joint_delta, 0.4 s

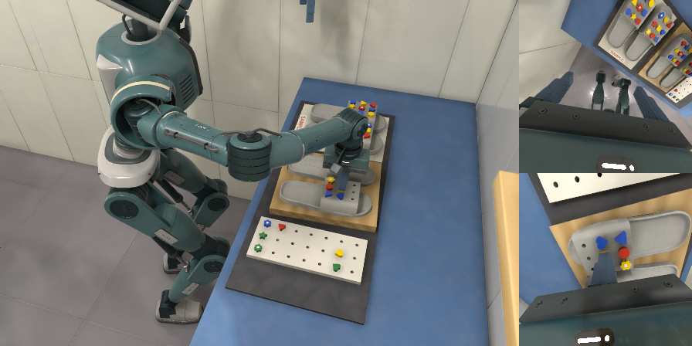R joints 104 46 -114 85 -79 77 -35, 523 -280 98, 1 0 -100, -95 32 -1, 0. L joints 141 23 -125 72 -44 97 -143, 482 169 384, 0 0 -100, 0 -100 0, 110. Torso joints 343. Base. Camera 242 -1096 971, 5 71 -70, 100 -9 -1

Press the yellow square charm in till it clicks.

R546541486569507520522524 L502500501499501502500500 T499 B500500500
